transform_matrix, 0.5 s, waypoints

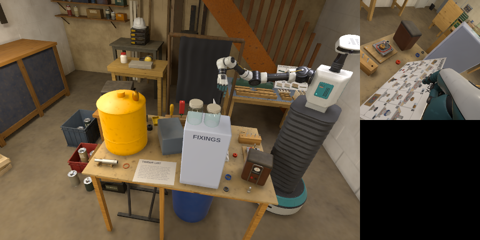R 445 -582 345, 0 0 -100, 72 70 0, 72, tips 15 -12 123, 15 106 124, 6 43 74, -10 40 66, -21 39 59. Base. Camera 1712 81 1038, -62 -53 -57, -67 74 5
matrix: -0.697 0.717 0.003 0.445 0.717 0.697 0.000 -0.582 -0.002 0.002 -1.000 0.345; gripper: 0.072; thumb: 0.015 -0.012 0.123; index: 0.015 0.106 0.124; middle: 0.006 0.043 0.074; ring: -0.010 0.040 0.066; little: -0.021 0.039 0.059
base: 0.000 0.000 0.000

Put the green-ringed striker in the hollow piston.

matrix: -0.686 0.727 0.001 0.446 0.727 0.686 -0.003 -0.582 -0.003 -0.001 -1.000 0.345; middle: 0.006 0.043 0.075; ring: -0.010 0.041 0.066
base: -0.038 -0.052 0.069
